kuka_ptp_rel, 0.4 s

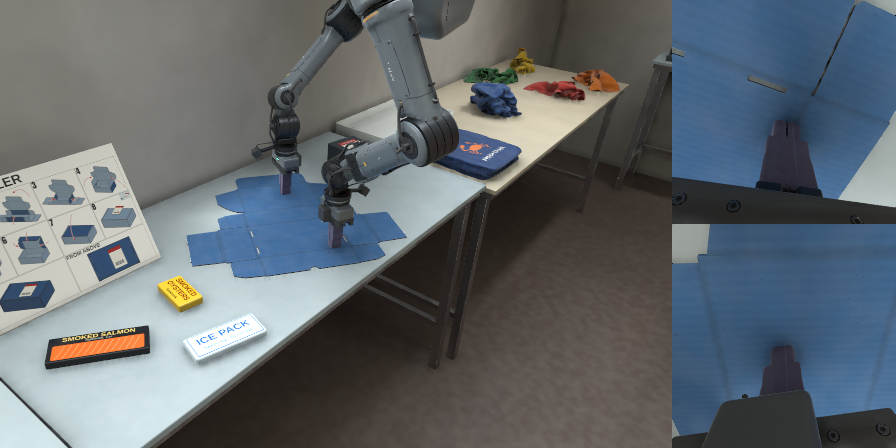R joints 51 12 -112 59 -45 -19 -95, 384 -98 15, 0 0 -100, -79 61 0, 0. L joints -33 6 -33 93 26 -59 61, 125 102 15, 0 0 -100, -79 61 0, 0. Torso joints 698. Base. Camera -369 1272 818, 34 -79 -51, -91 -42 5

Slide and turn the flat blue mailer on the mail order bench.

R: PTP_REL {A1 3.67, A2 4.11, A3 1.87, A4 10.40, A5 -4.84, A6 -3.22, A7 4.50}
R: GRIP(3.9)
L: PTP_REL {A1 -1.04, A2 3.53, A3 -4.47, A4 8.42, A5 7.25, A6 -5.62, A7 -2.71}
L: GRIP(5.0)
